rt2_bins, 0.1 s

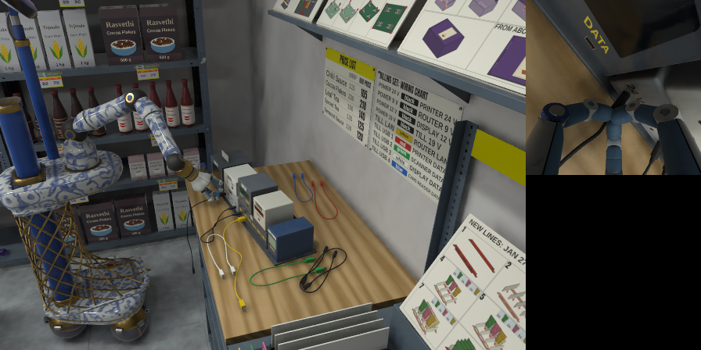R 557 -427 882, 65 -7 -75, 29 -90 33, 0, tips 0 -9 134, 4 3 131, -8 6 134. Base. Camera 61 -1916 1790, 38 80 -46, 90 -44 -2

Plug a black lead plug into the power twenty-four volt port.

0 128 128 128 128 128 128 246 128 128 128 128 128 128 128 128 128 128 128 128
